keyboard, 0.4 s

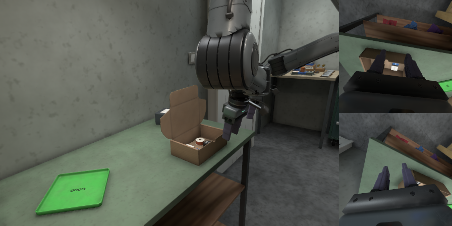R 361 356 950, -15 99 7, -9 6 -99, 34. L 211 343 724, -11 97 19, -71 6 -70, 49. Base. Camera 483, -2 32 95, 100 6 0

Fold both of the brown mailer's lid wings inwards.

R> a32 r25 w13 k1 q10 l1 L> a40 r30 s49 i5 e16 j1
